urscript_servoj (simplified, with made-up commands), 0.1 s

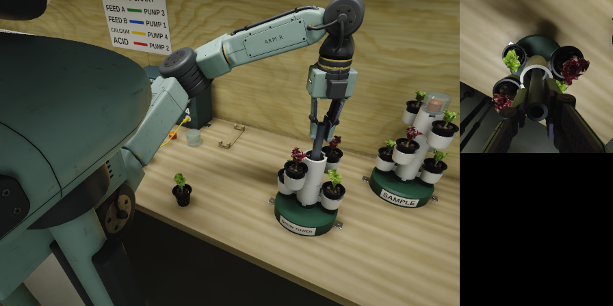R joints -1 110 69 86 -110 -111 64, 572 -361 270, 0 0 -100, 37 -93 -1, 19. Torso joints 599. Base. Camera -35 -355 606, 77 28 -57, 33 -94 -1
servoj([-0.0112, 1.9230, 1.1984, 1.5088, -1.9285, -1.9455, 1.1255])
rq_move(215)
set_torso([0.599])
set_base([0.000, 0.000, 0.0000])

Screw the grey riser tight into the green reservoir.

servoj([-0.0111, 1.9199, 1.1936, 1.5121, -1.9247, -1.9419, 1.6194])
rq_move(223)
set_base([0.000, 0.000, -0.0001])
